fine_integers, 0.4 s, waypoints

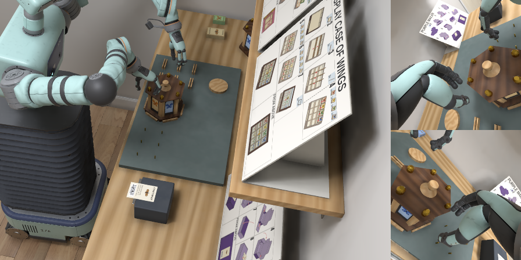R 449 -16 995, 0 0 -100, 100 -7 0, 47, tips 13 6 104, 20 66 105, 5 65 106. L 535 127 1026, 1 -1 -100, -66 75 -1, 25, tips 13 -20 105, 20 -57 105, 5 -58 106. Base. Camera 636 -1214 2199, 0 65 -76, 99 10 9
44914,-1589,99490,22993,21366,62,4716,1341,572,10412,1978,6555,10547,544,6542,10556,53497,12702,102573,-11061,29334,-166,2510,1265,-1973,10500,2024,-5731,10544,528,-5754,10552,0,0,0

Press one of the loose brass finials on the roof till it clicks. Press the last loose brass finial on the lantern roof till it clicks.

45261,-10096,103490,23069,21444,-57,4064,1261,1199,10483,1973,6580,10543,541,6557,10552,48572,21757,104073,-10975,29441,41,4022,1267,-1233,10496,2022,-6541,10539,525,-6619,10544,11,-90,-7
